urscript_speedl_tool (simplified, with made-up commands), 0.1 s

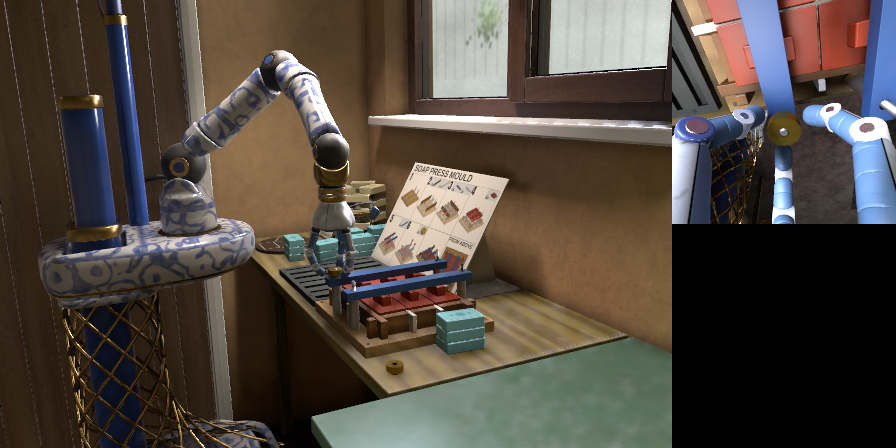R -17 361 1197, -1 100 0, -33 0 -94, 40, tips 0 -28 147, 24 14 147, -25 14 146. Base. Camera 468, -1 21 98, 100 4 0

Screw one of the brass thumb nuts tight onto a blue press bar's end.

speedl(in_tool([0.001, -0.002, -0.005, 0.02, 0.02, -1.97]), a=5)
rq_move(183)
set_thumb([0.000, 0.000, 0.000])
set_index([0.000, 0.000, 0.000])
set_middle([0.000, 0.000, 0.000])
set_base([0.000, 0.000, 0.00])
